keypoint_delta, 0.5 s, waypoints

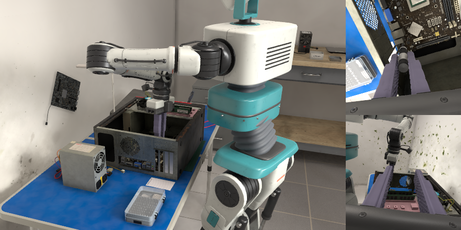R 122 386 1603, -49 -1 -87, -87 0 49, 42. L -46 590 1199, -4 99 -12, 53 12 84, 17. Base. Camera 739, 0 38 93, 100 -1 0

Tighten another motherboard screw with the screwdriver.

R500500500 L500467505496499494513504524 B500500500
